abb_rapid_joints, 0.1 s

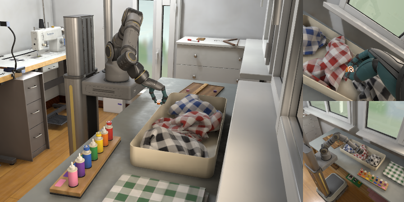R joints 39 41 -31 88 70 68 -90, 396 -345 162, 7 28 -96, 100 -7 5, 13, tips 13 26 105, 20 51 105, 5 52 105. Torso joints 552. Base. Camera 724 -1535 580, -27 91 -32, 95 30 2
MoveAbsJ [39.2,40.6,-30.7,88.3,70.4,68.1,-90.0], vmax, fine, tool0;
g_MoveTo 13.2;
Set_thumb [12.7,25.8,104.5];
Set_index [20.1,50.9,105.5];
Set_middle [5.4,52.2,105.1];
Set_torso [552.0];
Set_base [0.0,0.0,0.0];

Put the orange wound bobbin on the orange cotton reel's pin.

MoveAbsJ [43.8,40.6,-33.3,88.7,72.4,64.6,-90.2], vmax, fine, tool0;
g_MoveTo 0.0;
Set_thumb [13.7,35.2,101.5];
Set_index [19.1,45.2,103.8];
Set_middle [5.2,47.4,103.3];
Set_base [0.0,0.1,0.0];
